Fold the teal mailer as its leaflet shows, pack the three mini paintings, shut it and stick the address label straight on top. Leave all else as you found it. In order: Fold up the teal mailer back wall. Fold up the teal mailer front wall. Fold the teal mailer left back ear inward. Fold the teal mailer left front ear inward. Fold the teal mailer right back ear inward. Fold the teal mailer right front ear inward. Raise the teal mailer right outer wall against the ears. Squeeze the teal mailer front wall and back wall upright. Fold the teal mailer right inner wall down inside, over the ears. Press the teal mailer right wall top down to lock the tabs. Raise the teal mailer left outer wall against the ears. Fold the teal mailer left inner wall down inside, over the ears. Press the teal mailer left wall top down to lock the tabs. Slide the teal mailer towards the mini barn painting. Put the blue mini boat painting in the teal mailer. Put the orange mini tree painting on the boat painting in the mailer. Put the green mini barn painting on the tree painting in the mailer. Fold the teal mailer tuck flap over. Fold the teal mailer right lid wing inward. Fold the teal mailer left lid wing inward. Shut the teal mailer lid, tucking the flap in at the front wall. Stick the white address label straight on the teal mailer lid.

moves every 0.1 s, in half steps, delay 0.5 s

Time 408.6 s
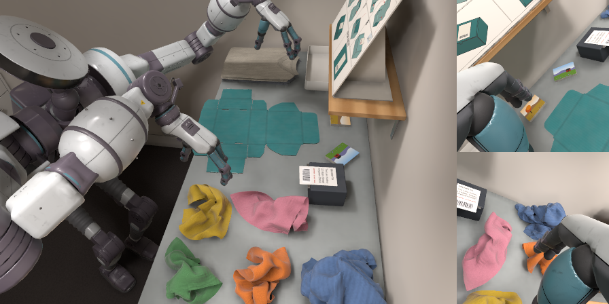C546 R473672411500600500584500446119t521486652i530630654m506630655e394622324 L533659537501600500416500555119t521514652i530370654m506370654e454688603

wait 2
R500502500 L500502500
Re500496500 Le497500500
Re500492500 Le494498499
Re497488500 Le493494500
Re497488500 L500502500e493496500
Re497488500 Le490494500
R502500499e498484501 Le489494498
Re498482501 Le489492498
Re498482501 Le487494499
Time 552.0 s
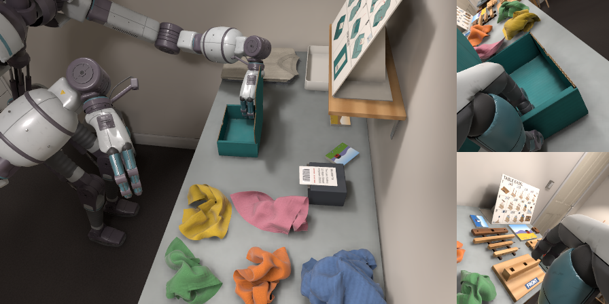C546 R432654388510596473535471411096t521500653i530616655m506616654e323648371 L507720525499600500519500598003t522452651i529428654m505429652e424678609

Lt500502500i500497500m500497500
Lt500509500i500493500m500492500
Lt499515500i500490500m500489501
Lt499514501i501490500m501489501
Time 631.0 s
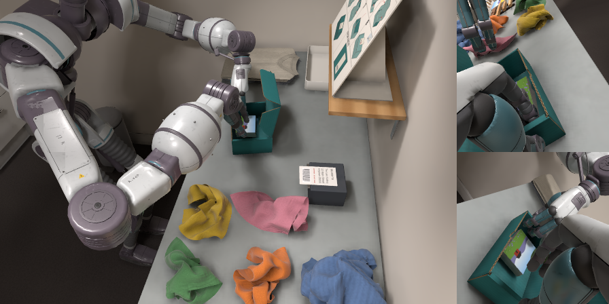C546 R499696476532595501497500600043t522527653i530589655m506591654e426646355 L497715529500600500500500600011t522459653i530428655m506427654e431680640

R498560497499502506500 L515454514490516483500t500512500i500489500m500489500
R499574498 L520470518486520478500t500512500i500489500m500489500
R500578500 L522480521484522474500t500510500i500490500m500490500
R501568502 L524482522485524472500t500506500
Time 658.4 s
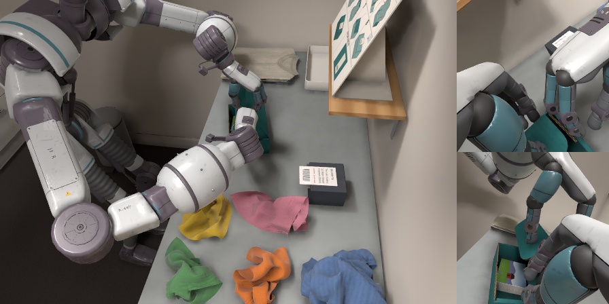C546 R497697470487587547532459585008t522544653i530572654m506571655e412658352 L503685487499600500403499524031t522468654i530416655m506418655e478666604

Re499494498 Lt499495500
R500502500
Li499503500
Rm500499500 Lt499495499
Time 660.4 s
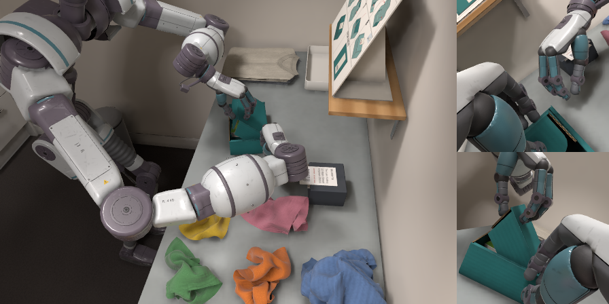C546 R521710463486587546495453588008t522544653i530572654m506572654e431665368 L497692487521598499405520524029t521467653i530417655m506418655e473672606

R487510564499498498500 L500504500500500497500
R480506554 L498510501501500492500
R482506540 L494518499501500484500t500496499
R487504527 L492528499502498476500e490516500
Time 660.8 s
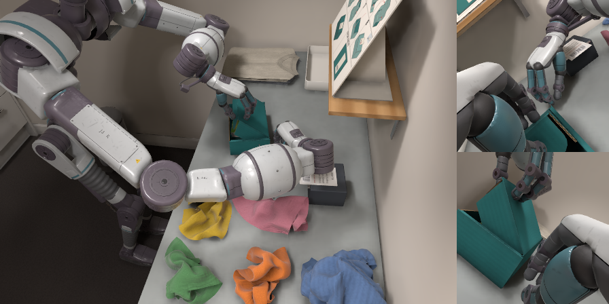C546 R533716473485588545474452584008t522544653i530572654m506572654e449666389 L497692487521598499405520524029t521467654i530417654m506418655e473672606

R493502515 L487536499502498469500e484522499
R495502506 L484540499501500464500t500496498e481526501
L483542500501500464500t500495498i500501500e477530502
Ri501503501 L486540501500500466500e477530502
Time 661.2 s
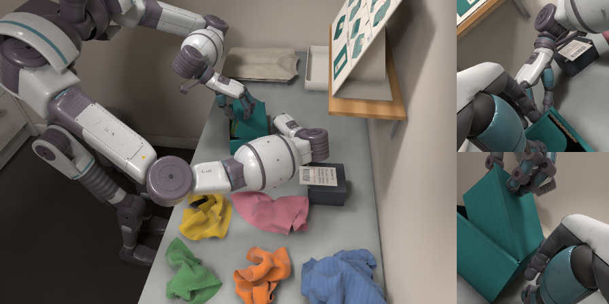C546 R530718485485588545472453584008t522544653i530572654m506572654e451669395 L497692488524597499406524524028t521466654i530418654m506418655e472672606

L488536501501500470500i500499501e480524500
R498502501i501504502 L491528501502500479500
L496518501501500487500i500499501
Ri501504501 L500510500i500499500
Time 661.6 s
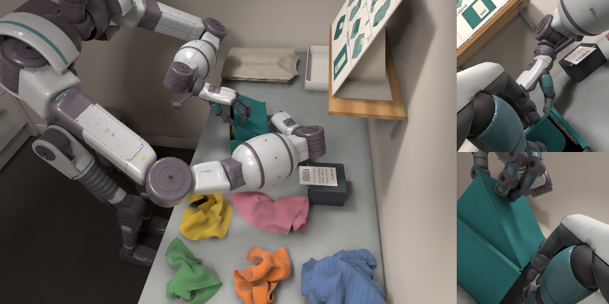C546 R529719487485588545472453584007t522544653i529570654m506572654e451670395 L495698487544590500413543523028t521468653i530420654m506417655e470676606

Lt501495500
hold
Ri500504501
hold
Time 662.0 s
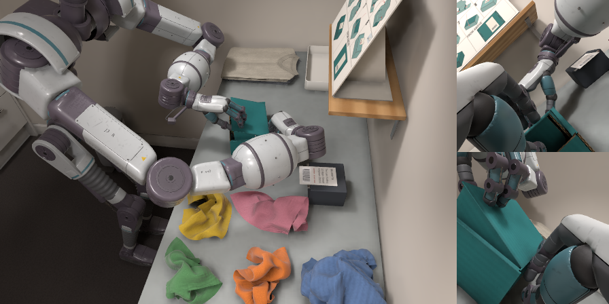C546 R529719487485588545472453584008t522544653i530571655m506572654e451670395 L493703487559581500422557523028t521467653i530419655m506417655e466681606

Lt501497499i500498500m500498500
Ri501504501 L503500500501500502500t501501499i500494500m500495500
L503500500501500504500t500505500i500490500m500493500
L501498502500500510500t500507500i500491500m500494500
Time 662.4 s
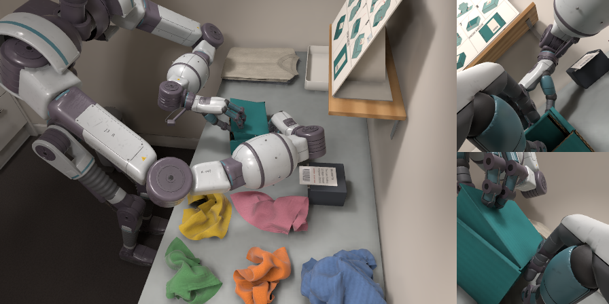C546 R530719487485588545472453584008t522544653i530571654m506572654e451670395 L492704487560580500422558523028t521466653i530418654m506417655e465682606

L498496504499500513500t500506500
Ri500502500 L494496505500498517500t500506500i500499500
Ri500501500 L494496505500498517500t500505500i500502500
L492498503500500517500t499505501i500503500
Ri499498500 L494498505500500517500t500501501i500501500m500501500e505490504
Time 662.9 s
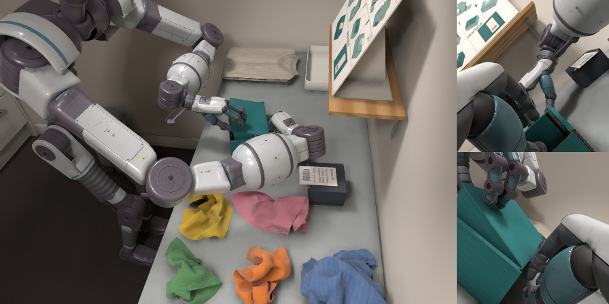C546 R529719488485588545472453584009t522544653i530573655m506572654e451670395 L492704487559581500421557524035t522468653i530412655m506413655e465682606

L492502503500500517500t500493499i500504499m500502499
Ri500497499 L492508503501498514500t500492499
L491518501499500513500m500502499
L491524501501500512500t500503501i500502501m500499501
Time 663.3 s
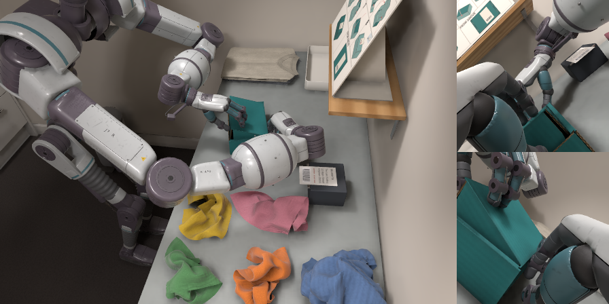C546 R529719488485588545472453584010t522544653i530575655m506572654e450670395 L491703488550587501416549523046t522474653i530406655m506410655e466681606

L491526501501500512500t500505501m500499501
L491534501501500512500
L494538502501500512500t500502500i500506500m500503500
L497540502504500512500i501508499m500505500
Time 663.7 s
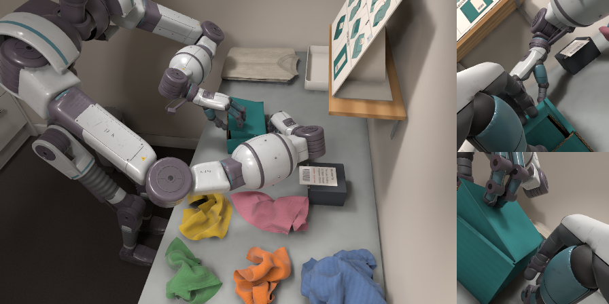C546 R529719488485588545472453584009t522544653i530573655m506572654e450670395 L489704489540592501411539523041t522471652i530408654m506410654e466680607

Li501510499m500507500
Li500506499m500501500
hold
L497502500500502503500
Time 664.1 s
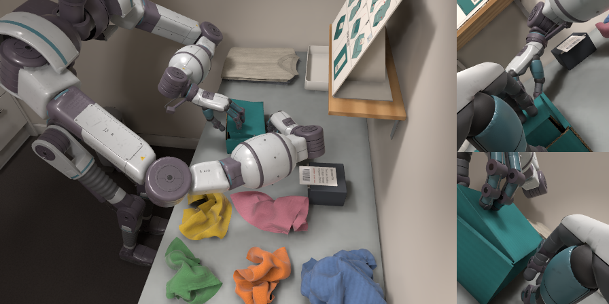C546 R529718488485588545472453584008t522544653i530572654m506572654e450670395 L487705489536593499409536522049t522474653i529404655m505405655e465681608

hold
hold
hold
R504494495497506500500t500497500i500504500m500504500 L500492500501500504500e508490501
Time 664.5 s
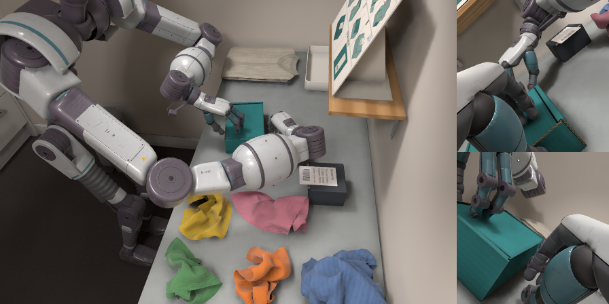C546 R529719487485588545472453584008t522544653i530572654m506572654e450670395 L487710489532595501408531522043t522474653i530410655m506411655e464682608

R509486491494512499500t500493500i500507500m500507500 L502482499499502508500t500499500i500504500m500502500e512484503
R512472482489520498500t500490500i500510500m500510500 L510464500496506515500t500496500i500505500m500505500e515470514
R511466477486528498500t500492500i500508500m500508500 L520456503495510521500i500504500m500505500e516460526
R508456470483534497500 L538450512498516524500t500495500i500505500m500505500e520440538
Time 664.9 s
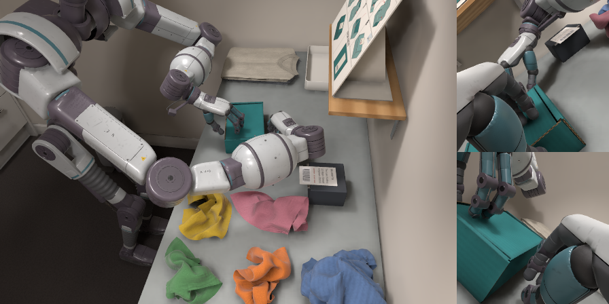C546 R529719488485588545472453584008t522544653i530572654m506572654e450670395 L487710489531595500407531522044t522475653i530411655m506410655e463682608

R501454467480534500500e470454428 L552454517501522526500t500496500i500505500m500505500e521428546
R497452465480536500500e471446429 L560460528506528525500t500496500i500505500m500505500e512420558
R495452466480536500500 L560466538508532521500t500496500i500505500m500505500e501420563
R491454467481536501500 L550476555507536517500t500496500i500505500m500505500e483422579
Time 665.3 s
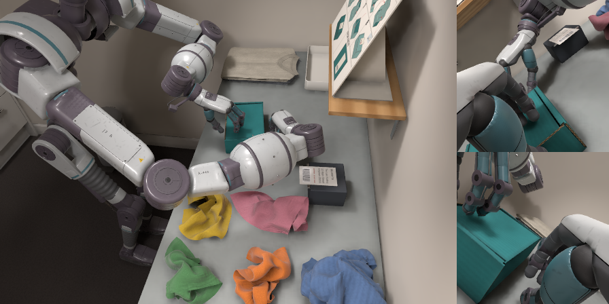C546 R531716486488590542478456587021t522538653i530578654m506579654e449668391 L487707489526596499406526524040t522474653i530415655m506412655e465679609

R491452467481534501500 L537482569505540511500t500495500i500505500m500505500e465424589
R494456467481536501500 L530486579504540509500t499495500i500505500m500506500e453426593
R495464469484536502500 L527488582505542506500t499495500i500505500m500506500e449430583
R497474468488538504500 L527488582505542506500t500495500i500505500m500506500e449434573
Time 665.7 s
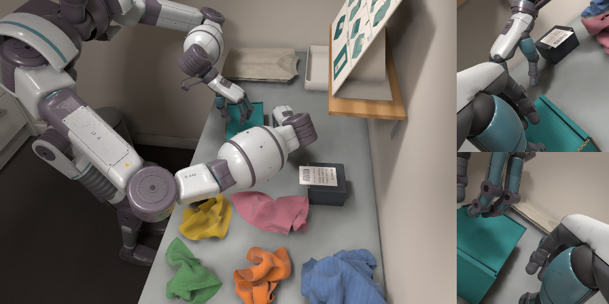C546 R532707479498595531499469595030t522533653i530583654m506583654e444660377 L495698492509600497407510537028t522468653i530421655m506418655e469666618

R497482465494540505500 L527488579505542506500t500495500i500505500m500506500e454438566
R498486467496540505500 L526490577505540506500t500495500i500506500m500506500
R498490467496540505500 L525490573504538505500t500495500m500505500
R498488470495540504500 L519492558504530505500t500495500
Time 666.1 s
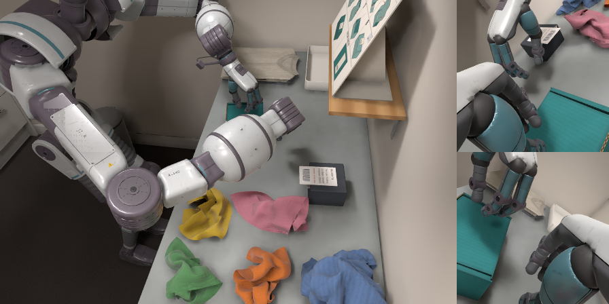C546 R531699472504598518523482596030t522533653i530583654m506583654e439648366 L503694505500600501420499560017t522463653i530427655m506425655e464651634

R497488468495542504500 L515494541502520503500t500495500
R497490468495542504500 L505500521502510503500t500495500
R498488467496540505500 L503500508501504502500t500497499i500502499m500501499
R499490468496540505500 Lt501489496i500508497m500504498
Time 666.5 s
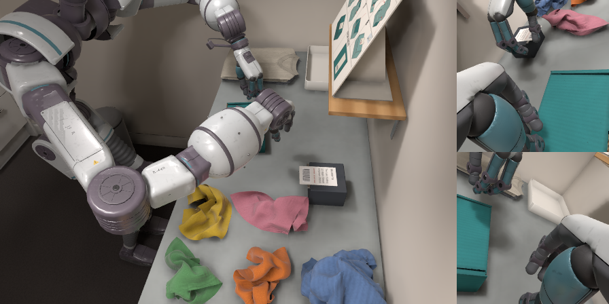C546 R531694465504599510549489587030t522533653i530583654m506583654e434640359 L508692520497600505440494580004t521457653i530433655m506432655e455639646

R499488468495540504500 Lt502480492i499514494m501507496
R499490468495540504500 Lt501486495i499510496m501504498
R498488470494540502500e493490493 Lt501495498i500505498m501500500
R498492470498536497500e489494491 Lt501500500i501501500m500498502
